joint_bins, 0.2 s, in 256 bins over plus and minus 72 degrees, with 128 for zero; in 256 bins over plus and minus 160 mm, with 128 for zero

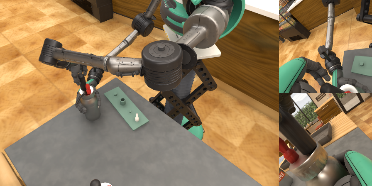R joints 26 -2 -42 56 104 -33 -16, 460 200 91, -29 92 -26, 95 30 1, 48, tips 16 14 123, 21 76 125, 5 77 125, -12 82 121, -27 87 109. L joints 89 49 -95 82 126 -74 -81, 476 167 238, 1 0 -100, 29 96 0, 40, tips 15 -19 124, 24 -74 126, 6 -73 125, -10 -41 62, -22 -40 57. Torso joints 363. Base. Camera 355 781 794, -12 -66 -74, -98 18 1

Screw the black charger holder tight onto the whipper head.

128 128 128 128 128 128 128 88 128 128 128 128 128 128 128 128 128 128 128 128 128 130 128 128 128 128 128 128 128 128 95 128 125 128 128 130 128 129 130 128 128 128 129 128 129 131 128 128 128 128
